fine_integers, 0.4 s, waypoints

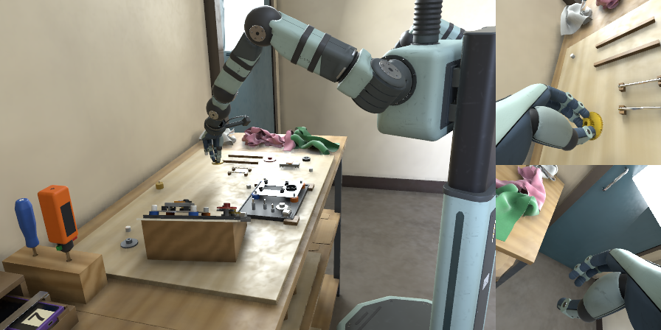R 374 -407 202, 0 0 -100, 100 1 0, 27, tips 12 19 104, 20 60 106, 5 59 106, -8 34 55. L 568 285 80, -5 1 -100, -93 36 5, 8, tips 13 -29 104, 19 -53 105, 5 -47 105, -8 -35 51. Base. Camera -402 1137 527, 66 -67 -35, -73 -68 -6
37372,-40691,20200,22042,22336,49,2739,1223,1923,10437,1972,5955,10554,549,5889,10560,-821,3357,5512,56841,28513,7962,17553,-25634,-536,850,1253,-2875,10444,1936,-5260,10479,478,-4710,10537,-807,-3487,5053,0,0,0

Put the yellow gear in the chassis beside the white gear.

37380,-40703,20191,22044,22334,40,2706,1225,1931,10437,1969,5957,10555,543,5864,10551,-821,3356,5521,47514,31329,8671,16610,-26328,-539,0,1258,-3481,10243,1938,-4949,10386,479,-4207,10335,-807,-3587,4853,-12,20,2
